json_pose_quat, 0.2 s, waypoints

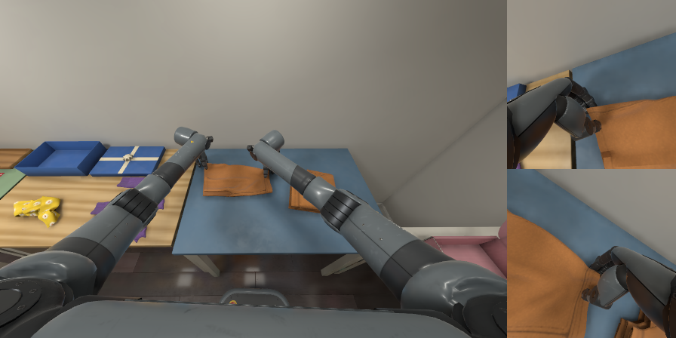R 646 -42 814, -40 6 -92, 90 -16 -40, 25, tips 17 27 123, 25 68 125, 6 68 124, -14 66 121. L 690 268 813, -28 -22 -93, -87 -36 34, 24, tips 17 -27 123, 25 -67 124, 6 -67 125, -14 -64 121. Base. Head 2 50. Camera 127 3 1461, 64 2 -77, 3 -100 0
{"right": {"position": [0.646, -0.042, 0.814], "rotation": [0.153, -0.749, -0.630, 0.136], "gripper": 0.025, "thumb": [0.017, 0.027, 0.123], "index": [0.025, 0.068, 0.125], "middle": [0.006, 0.068, 0.124], "ring": [-0.014, 0.066, 0.121]}, "left": {"position": [0.690, 0.268, 0.813], "rotation": [0.173, 0.822, -0.539, -0.056], "gripper": 0.024, "thumb": [0.017, -0.027, 0.123], "index": [0.025, -0.067, 0.124], "middle": [0.006, -0.067, 0.125], "ring": [-0.014, -0.064, 0.121]}, "base": [0.000, 0.000, 0.000], "head": [0.034, 0.872]}

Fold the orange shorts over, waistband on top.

{"right": {"gripper": 0.032, "thumb": [0.017, 0.023, 0.124], "index": [0.025, 0.070, 0.125], "middle": [0.006, 0.071, 0.124], "ring": [-0.014, 0.070, 0.121]}, "left": {"gripper": 0.031, "thumb": [0.017, -0.023, 0.123], "index": [0.026, -0.071, 0.124], "middle": [0.006, -0.070, 0.125], "ring": [-0.015, -0.071, 0.120]}}
